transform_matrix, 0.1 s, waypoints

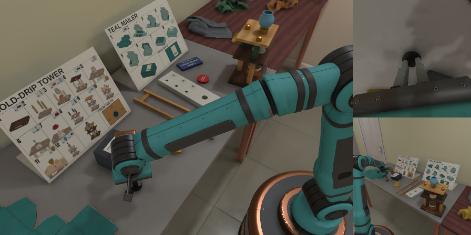R 602 443 28, 16 -13 -98, 64 77 0, 17. Camera 210 736 821, 42 -55 -72, -80 -60 0
matrix: -0.752 0.639 0.163 0.602 0.625 0.769 -0.133 0.443 -0.211 0.002 -0.978 0.028; gripper: 0.017

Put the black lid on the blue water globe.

matrix: -0.749 0.644 0.157 0.602 0.631 0.765 -0.128 0.443 -0.202 0.004 -0.979 0.033; gripper: 0.013
